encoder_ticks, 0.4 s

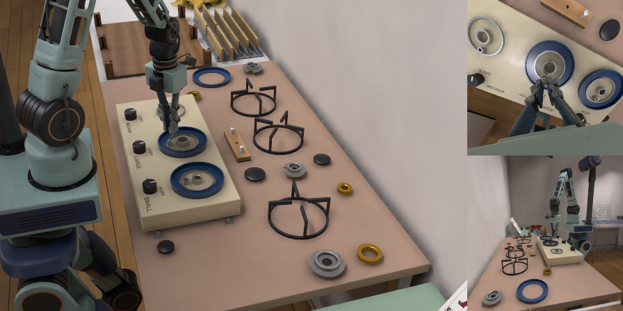R joints -30 19 12 128 -8 34 8, 312 243 131, 1 0 -100, 65 -76 1, 11. Torso joints 398. Base. Camera 125 -1054 966, 22 78 -59, 96 -27 0
1705,2265,2187,3500,1955,2431,2139,11,398,0,0,2048

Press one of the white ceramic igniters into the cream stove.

1701,2276,2186,3506,1953,2417,2145,0,398,0,0,2048
